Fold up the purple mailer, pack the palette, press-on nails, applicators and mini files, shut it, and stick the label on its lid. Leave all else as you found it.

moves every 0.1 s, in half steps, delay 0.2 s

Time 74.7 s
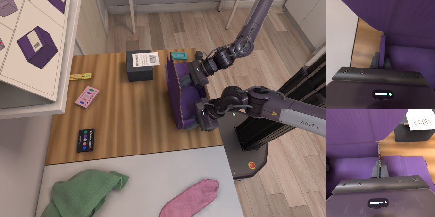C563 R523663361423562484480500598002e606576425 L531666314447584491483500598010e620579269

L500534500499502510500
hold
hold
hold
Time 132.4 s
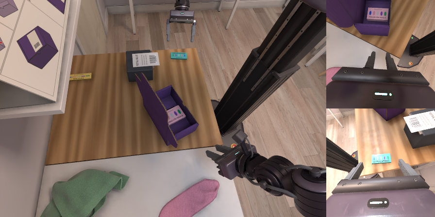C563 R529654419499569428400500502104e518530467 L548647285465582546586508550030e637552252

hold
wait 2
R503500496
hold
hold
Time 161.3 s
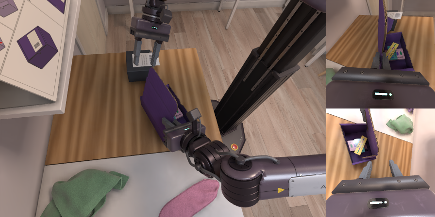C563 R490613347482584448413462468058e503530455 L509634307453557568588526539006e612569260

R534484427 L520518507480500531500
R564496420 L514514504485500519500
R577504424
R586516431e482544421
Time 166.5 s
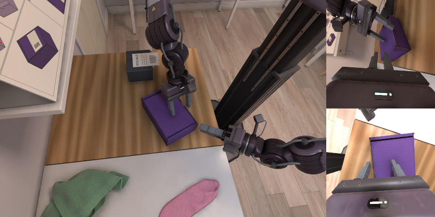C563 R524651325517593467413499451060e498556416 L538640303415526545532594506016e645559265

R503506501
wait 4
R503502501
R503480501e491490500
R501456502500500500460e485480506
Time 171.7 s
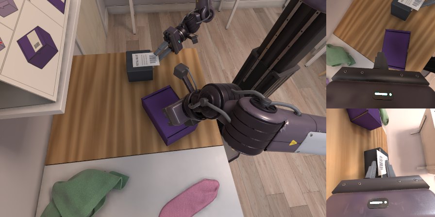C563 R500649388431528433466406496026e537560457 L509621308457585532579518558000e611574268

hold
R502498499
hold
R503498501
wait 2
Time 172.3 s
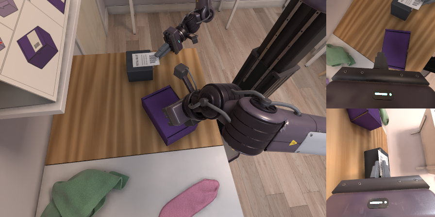C563 R500649388431528433466406496003e536560457 L509621308457585532579518558000e611574268

L500500500
hold
hold
hold
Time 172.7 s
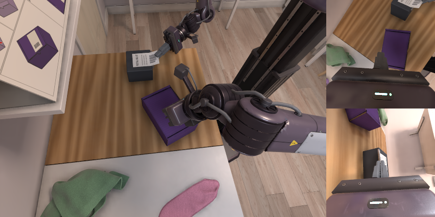C563 R500648388430526433468405496000e537561456 L509622308457585532579518558000e611574268

R507494501
R510478501
R520456503e497466531
R527440504e499456537
R540434499500494500500 L506498499
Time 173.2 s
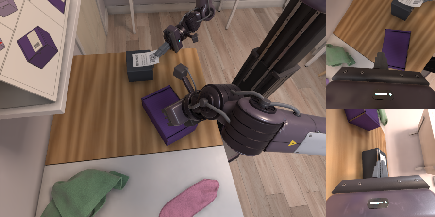C563 R500646388431527433467406496000e536559458 L508622308457585532579518558000e611574268

R549436490500486500500
R535450460498484501500
R516466432498486501500
R502478415500486500500
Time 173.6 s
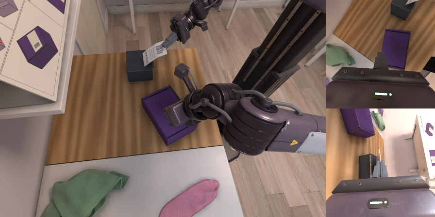C563 R509632388434528430466406494000e534549466 L509621308457585532579518558000e611574268

R497486411500484500500
R497490411500484500500
R502494410500484500500
R510500413500484500500
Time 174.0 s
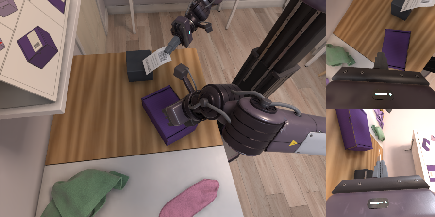C563 R510627370442528423467406490000e531549464 L509622308457585532579518558000e611574268

R517504414500484500500
R521508413500484500500e488536461
R524510414500486500500e488538457
R525510420500486500500
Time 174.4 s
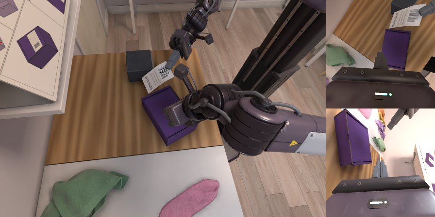C563 R511627351452528417468406487000e529555458 L509622308457585532579518558000e611574268

R522508431500488500500
R515504456500492500500
R509502479500496500500
R505500493
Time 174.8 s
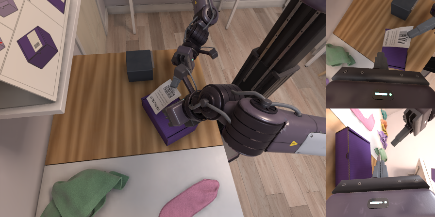C563 R516629333460528412470406484000e527563449 L509622308457585532579518558000e611574268

hold
hold
hold
R504522512500498500500
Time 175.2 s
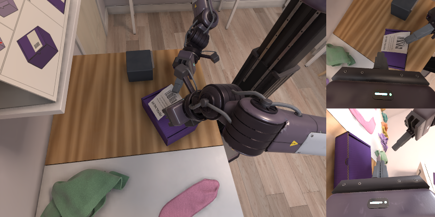C563 R517629330462528412470406483000e527564448 L509621308457585532579518558000e612574268

R504542520 L500504504
R504538516 L496528522
R503526505 L491552539
R506524503 L489564547
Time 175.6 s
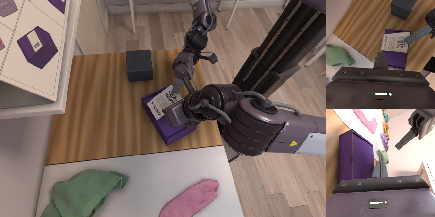C563 R517634332463528411470406483000e528565447 L509622308457585532579518558000e611574268

R510526506 L486566546500500500500
R514528509 L486566546
R515530508 L488564541
R512532505 L492554527
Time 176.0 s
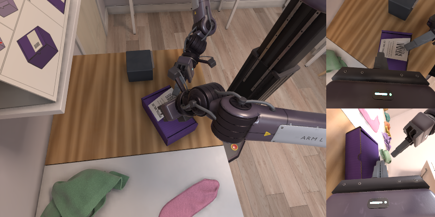C563 R518640333463528411470406483000e530567445 L506635317458585532579518558000e610577274

R508530502 L497540511
R505518502 L499530503
R503504501500500500514 L500524500
L503514501
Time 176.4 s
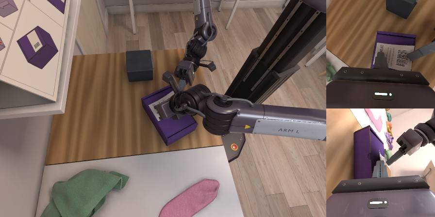C563 R520647335463528411470406483000e533570442 L503648323458585532579518558000e607579278

R504496503
R506490511
R513484525 L504506500
R525478550 L506494499
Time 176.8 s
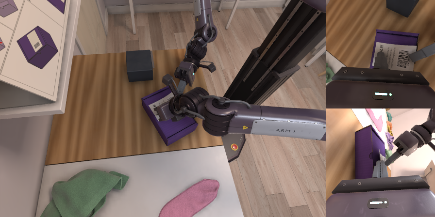C563 R520647335463528411471406483000e534570442 L503650324457584532579518558000e606579279

R526472565500500500526 L513482502
R508474566 L530480518
R490480558e483466532 L548492526
R481482553 L538510520
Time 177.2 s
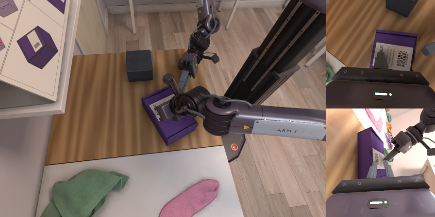C563 R524643344463528412470406483028e534565450 L504648324457585532579518558000e608579278

R483484548 L515522508
R488490529 L505522502
L503508501
L508494502
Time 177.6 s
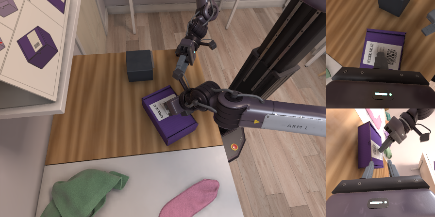C563 R521639357463528411470406483040e530557457 L511650328457585532579518558000e613578278

L515482508
L533480519
L548492526
L538510520
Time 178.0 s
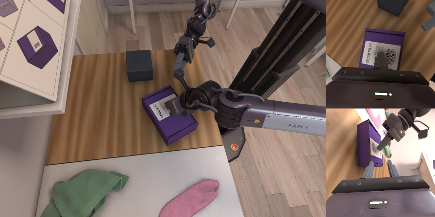C563 R520639358463528411470406483040e530557457 L512649329457585532579518558000e614578278

L518522508
L504522500
L500512500
hold
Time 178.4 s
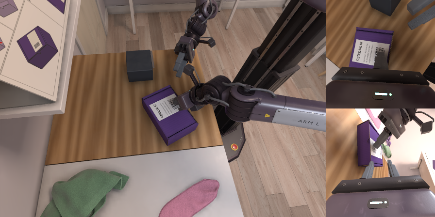C563 R520639358463528411470406483040e530557457 L520650333457585532579518558000e619577278

hold
R492486518 L504492498
R482474535 L504472495499500498540
R479470541 L510444481
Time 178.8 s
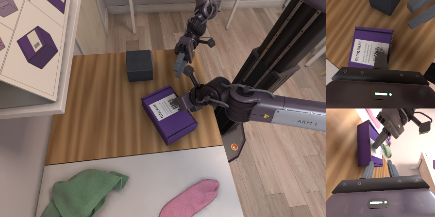C563 R520638358463528411470406483040e530557457 L519651333457584532579518558000e619577278

R483472536 L524428464
R491482521 L538436443
L545452432
L546466430
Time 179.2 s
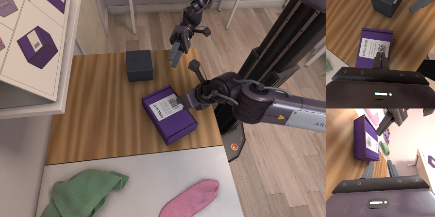C563 R515633366463528411470406483040e528549463 L523638327458585532579518558009e623575274

L540474435
L527484458
L513492482
L506498494
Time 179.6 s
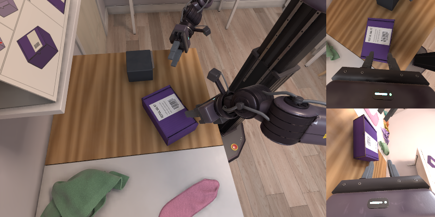C563 R515632366463528411470406483040e527548463 L531631313457585532579518558040e632566264

hold
hold
hold
hold
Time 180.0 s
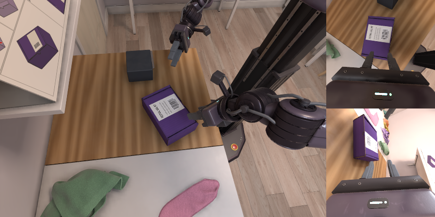C563 R515632366463528411470406483040e527548463 L532631312458585532579518558040e634564263

hold
hold
hold
hold
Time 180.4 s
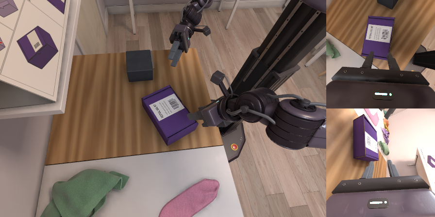C563 R515632366463528411470406483040e527548463 L532631311458585532579518558040e634564263

hold
hold
hold
hold
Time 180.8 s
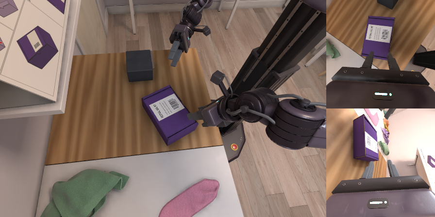C563 R515632366463528411470406483040e527548463 L532631312458585532579518558040e634564263

done
